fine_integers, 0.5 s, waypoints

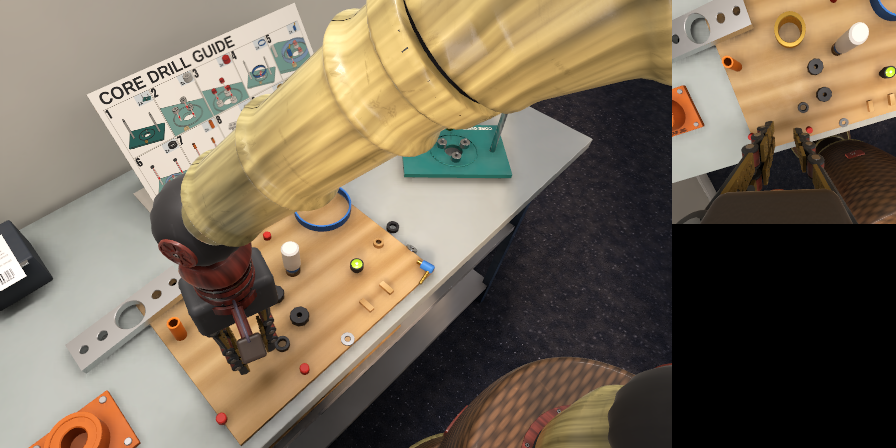R 439 202 110, 0 -2 -100, -27 -96 1, 30. Camera 170 294 700, 46 -42 -78, -69 -72 -1
43943,20221,10966,30974,-4251,58,3021

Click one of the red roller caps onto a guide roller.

42803,28657,7057,31247,-2817,35,3022
